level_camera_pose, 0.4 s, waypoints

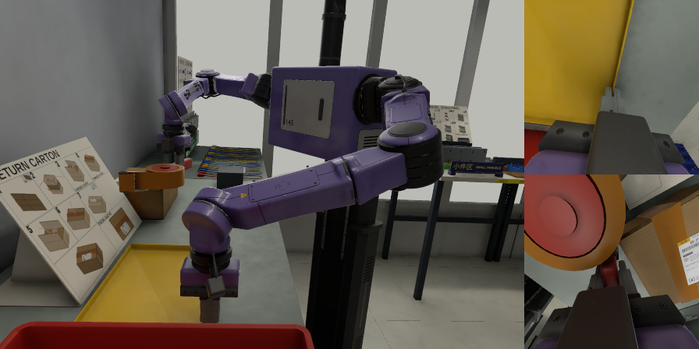R -265 286 1060, 0 100 0, -95 0 31, 26. L -70 419 522, 0 100 0, 100 0 4, 3. Base. Camera 438, 1 25 97, 100 -5 0
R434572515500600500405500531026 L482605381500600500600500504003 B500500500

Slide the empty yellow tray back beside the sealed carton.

R434571515500600499405501531016 L485605417501600500600499494000
